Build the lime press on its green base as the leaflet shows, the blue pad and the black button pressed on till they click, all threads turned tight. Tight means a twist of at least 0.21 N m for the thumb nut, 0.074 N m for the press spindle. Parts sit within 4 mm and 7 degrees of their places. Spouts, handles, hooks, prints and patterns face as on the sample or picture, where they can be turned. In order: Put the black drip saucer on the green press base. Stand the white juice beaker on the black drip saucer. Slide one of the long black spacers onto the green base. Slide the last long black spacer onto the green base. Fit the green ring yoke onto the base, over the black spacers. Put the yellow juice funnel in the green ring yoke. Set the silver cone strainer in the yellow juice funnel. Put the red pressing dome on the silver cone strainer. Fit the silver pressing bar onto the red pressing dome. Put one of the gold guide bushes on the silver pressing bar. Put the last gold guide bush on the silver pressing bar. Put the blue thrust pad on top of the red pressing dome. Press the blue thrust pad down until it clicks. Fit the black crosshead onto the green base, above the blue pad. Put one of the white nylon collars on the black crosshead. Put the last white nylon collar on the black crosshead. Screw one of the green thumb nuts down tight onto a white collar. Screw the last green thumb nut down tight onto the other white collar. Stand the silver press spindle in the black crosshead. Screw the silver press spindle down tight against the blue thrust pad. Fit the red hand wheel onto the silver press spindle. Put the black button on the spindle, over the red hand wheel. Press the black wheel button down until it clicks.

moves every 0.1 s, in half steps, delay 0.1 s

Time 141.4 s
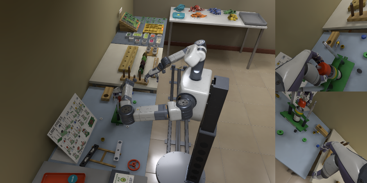C538 R539786654500600505400500505081t515499624i524595625m506595625r490540566l479539559e638710675 L471785592500600500579500439039t515484624i524429625m506430626r490458556l478458551e491736493

hold
hold
L498518500500502502500
L498534500498502504500
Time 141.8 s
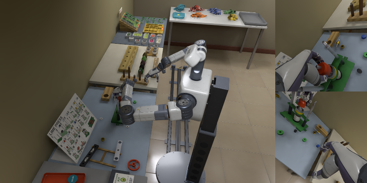C538 R539786654500600505400500505081t515499624i524595625m506595625r490540566l479539559e638710675 L471785591499600500579501438039t515484624i524429625m506430626r490458556l478458551e491736492

L498538500
L500528502
L500524500
L500520500
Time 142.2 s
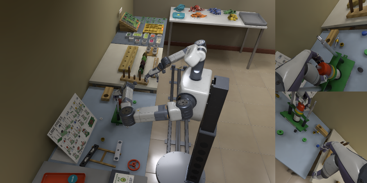C538 R539786654500600505400500505081t515499624i524595625m506595625r490540566l479539559e638710675 L471793592498600499578501438039t515484624i524429625m506430626r490458556l478458551e492740493

L500512500
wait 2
L500500500t501480497i499510498m500510497r500499500
L500498500t500493499i500503499m500504499
Lt500501500i500499500m500499500r500501500
